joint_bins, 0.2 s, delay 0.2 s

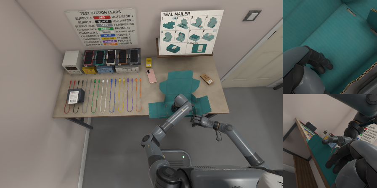R joints -15 35 -20 112 95 -39 -78, 413 -96 855, 27 51 -82, 37 73 57, 47, tips 17 15 124, 26 78 125, 6 78 125, -15 78 121. L joints 31 18 -47 87 36 -94 48, 481 37 866, -61 3 -79, -79 7 61, 80, tips 17 3 123, 28 -92 126, 6 -95 125, -17 -92 121. Torso joints 771. Base. Camera 191 300 1940, 41 2 -91, -2 -100 -3

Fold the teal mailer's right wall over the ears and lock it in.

128 128 128 128 128 128 128 126 128 128 128 128 128 128 128 128 128 128 129 128 128 128 128 128 128 128 128 187 128 123 127 128 128 128 128 128 128 128 128 128 128 128 128 128
